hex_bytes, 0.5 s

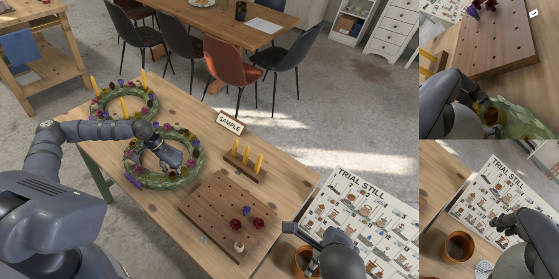R 297 653 226, 0 100 0, 65 0 76, 96, tips 15 -12 123, 21 106 124, 4 106 125, -13 107 122, -28 104 102. L -114 839 585, 0 100 0, -94 0 33, 14, tips 15 -27 124, 15 -65 125, 7 -45 63, -10 -43 56, -22 -42 51. Base. Camera 869, 3 73 68, 100 -4 0

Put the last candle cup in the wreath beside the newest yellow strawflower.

80080080080080080000080080080080080080080080080080080080080080080080A7FA766800800800CFF7FB88E8107F1775811800800800800800800800800800800800800
